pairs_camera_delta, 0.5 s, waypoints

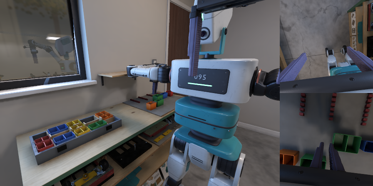R 143 -2 1279, -7 94 33, 70 -19 69, 17. L 171 -39 247, 2 96 26, -71 -17 68, 128. Base. Camera 443, -2 -97 -26

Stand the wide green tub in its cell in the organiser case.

R: position x=+47 y=-2 z=+57 rotation rx=+1.2 ry=+0.2 rz=+0.8 | L: position x=+0 y=+0 z=+0 rotation rx=-0.1 ry=+0.0 rz=+0.0 | base forward=+0 left=+0 turn_left=+0.0
